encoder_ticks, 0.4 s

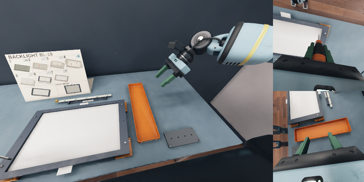R joints 141 53 -117 97 -40 60 118, 516 -195 215, 1 64 -76, 100 0 1, 62. L joints 127 92 -82 126 102 -107 -147, 329 439 211, 0 -1 -100, 5 100 -1, 29. Torso joints 430. Base. Head -10 45. Camera 181 -14 493, 70 -13 -70, -18 -98 0
3651,2652,717,3155,1591,2729,3388,62,3494,3093,1114,3478,3212,834,375,29,430,0,0,2048,1932,2557

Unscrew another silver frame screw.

3651,2652,716,3155,1591,2729,3388,62,3492,3101,1117,3474,3211,831,335,0,430,0,0,2048,1932,2557
